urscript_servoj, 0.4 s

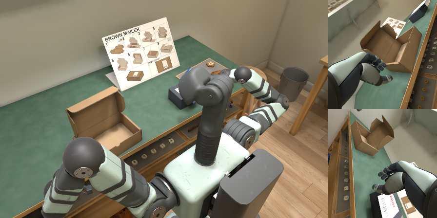R joints 171 98 51 135 70 -21 -78, 374 -262 931, 20 19 -96, 69 66 28, 26, tips 12 20 105, 18 58 106, 3 59 106, -10 59 102. L joints 168 18 -60 136 -69 -17 -72, 377 298 923, 34 -27 -90, -73 54 -43, 26, tips 13 -20 105, 18 -59 105, 3 -58 105, -10 -59 102. Torso joints 564. Base. Camera -240 417 1753, 55 -46 -70, -64 -77 1
servoj([2.9793, 1.7097, 0.8884, 2.3609, 1.2130, -0.3596, -1.3574]) # right
rq_move(174) # right
set_thumb([0.012, 0.020, 0.105]) # right
set_index([0.018, 0.058, 0.106]) # right
set_middle([0.003, 0.059, 0.106]) # right
set_ring([-0.010, 0.059, 0.102]) # right
servoj([2.9327, 0.3138, -1.0445, 2.3697, -1.1957, -0.2936, -1.2561]) # left
rq_move(172) # left
set_thumb([0.013, -0.020, 0.105]) # left
set_index([0.018, -0.059, 0.105]) # left
set_middle([0.003, -0.058, 0.105]) # left
set_ring([-0.010, -0.059, 0.102]) # left
set_torso([0.564])
set_base([0.000, 0.000, 0.0000])

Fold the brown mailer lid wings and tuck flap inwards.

servoj([2.9801, 1.7078, 0.8881, 2.3635, 1.2113, -0.3590, -1.3541]) # right
rq_move(172) # right
set_thumb([0.013, 0.019, 0.105]) # right
set_middle([0.003, 0.059, 0.105]) # right
servoj([2.9324, 0.3166, -1.0466, 2.3682, -1.1962, -0.2950, -1.2576]) # left
rq_move(170) # left
set_thumb([0.013, -0.020, 0.104]) # left
set_middle([0.003, -0.059, 0.105]) # left
set_ring([-0.010, -0.059, 0.103]) # left
set_base([0.037, -0.108, 0.0454])
